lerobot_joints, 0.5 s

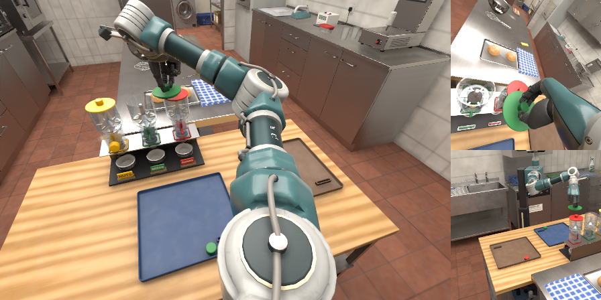R joints 88 79 -66 79 -133 102 -110, 469 -632 373, 0 0 -100, 13 -99 0, 15, tips 15 31 124, 24 61 126, 6 61 124, -10 42 56, -22 42 51. Torso joints 767. Base. Head -71 42. Camera 79 -86 676, 24 -70 -67, -95 -32 0
{"j1.pos": 88.3, "j2.pos": 79.2, "j3.pos": -66.0, "j4.pos": 78.5, "j5.pos": -132.7, "j6.pos": 101.9, "j7.pos": -110.2, "grip.pos": 15, "thumb_x.pos": 14.9, "thumb_y.pos": 31.0, "thumb_z.pos": 124.2, "index_x.pos": 24.0, "index_y.pos": 60.7, "index_z.pos": 126.0, "middle_x.pos": 5.6, "middle_y.pos": 61.0, "middle_z.pos": 124.5, "ring_x.pos": -9.8, "ring_y.pos": 42.4, "ring_z.pos": 56.0, "little_x.pos": -22.0, "little_y.pos": 41.6, "little_z.pos": 51.1, "t1.pos": 767.5, "forward.pos": 0.0, "left.pos": 0.0, "turn_left.pos": 0.0, "pan.pos": -71.1, "tilt.pos": 41.9}

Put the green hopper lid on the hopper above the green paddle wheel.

{"j1.pos": 90.7, "j2.pos": 62.3, "j3.pos": -69.7, "j4.pos": 56.5, "j5.pos": -137.9, "j6.pos": 95.0, "j7.pos": -112.0, "grip.pos": 0, "thumb_x.pos": 17.6, "thumb_y.pos": 51.7, "thumb_z.pos": 117.2, "index_x.pos": 21.6, "index_y.pos": 47.9, "index_z.pos": 121.6, "middle_x.pos": 5.5, "middle_y.pos": 53.2, "middle_z.pos": 120.9, "ring_x.pos": -9.9, "ring_y.pos": 42.6, "ring_z.pos": 55.7, "little_x.pos": -21.6, "little_y.pos": 41.6, "little_z.pos": 51.2, "t1.pos": 768.6, "forward.pos": -0.1, "left.pos": 0.0, "turn_left.pos": 0.0, "pan.pos": -71.1, "tilt.pos": 41.9}
